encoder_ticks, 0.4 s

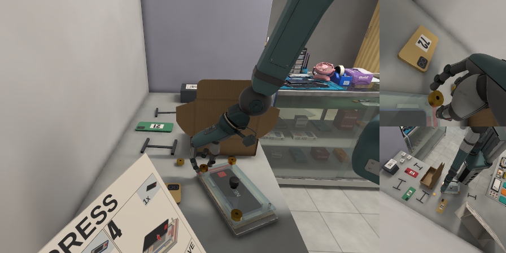R joints -40 38 125 -20 0, 426 331 55, 0 0 -100, 76 65 0, 7, tips 0 31 124, 31 61 125, 7 45 70. Torso joints 722. Base. Camera 78 664 452, 68 -55 -49, -62 -78 1
1589,2479,3467,1824,2048,7,0,31,124,31,61,125,7,45,70,722,0,0,2048

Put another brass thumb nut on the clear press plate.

1589,2479,3467,1824,2048,0,11,42,124,23,49,123,7,45,70,722,0,0,2048
